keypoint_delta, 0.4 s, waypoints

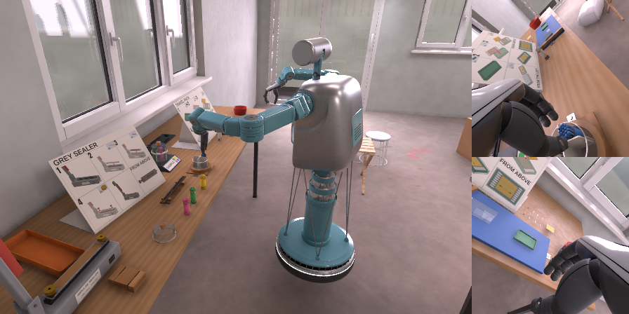R 232 578 2058, 0 100 0, -87 0 49, 40, tips 15 19 124, 21 74 125, 5 74 125. L -162 631 1404, -6 100 -3, -1 -3 -100, 27, tips 15 -26 125, 21 -68 125, 3 -69 126. Base. Camera 741, 0 43 90, 100 1 0

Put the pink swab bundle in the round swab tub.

R500500500504500498496500502t500500500i500500500m500500500 L417493368523502499504499513t500504500i500496500m501496500
